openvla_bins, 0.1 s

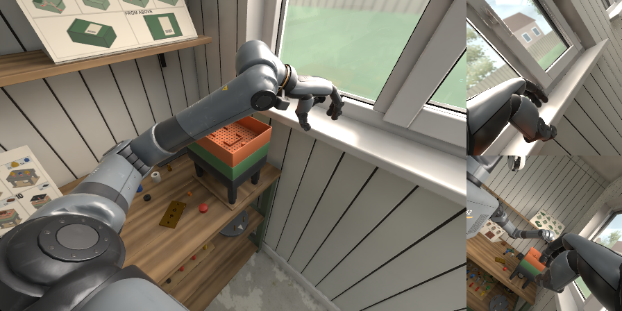R 333 74 178, -44 36 82, -63 -78 0, 24, tips 16 26 124, 25 67 124, 6 67 125, -13 40 66. L 215 -90 474, 40 60 69, -88 45 12, 50, tips 17 -13 123, 27 -80 125, 6 -80 125, -13 -40 67. Base. Head 30 42. Camera 614, 0 -74 -67

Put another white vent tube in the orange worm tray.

128 128 128 128 128 128 64 128 128 128 128 128 128 128 128 128 128 128 128 127 125 124 128 128 128 134 128 128 128 128 128 128 128 128 128 128 128 128 128 128 128 128 128
